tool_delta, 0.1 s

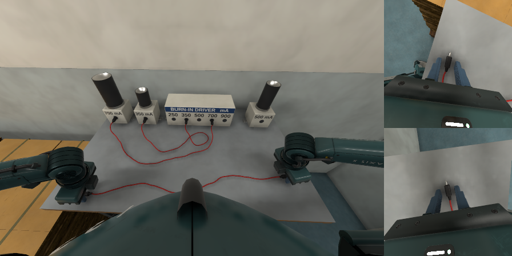R 357 476 210, 34 94 4, 9 1 -100, 32. L -371 476 147, -33 94 -4, -9 1 100, 32. Base. Head 0 46. Camera 493, 0 72 70, 100 0 0

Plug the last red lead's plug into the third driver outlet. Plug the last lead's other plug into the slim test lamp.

R500500501500500500500 L499500502500500500500 B500500500
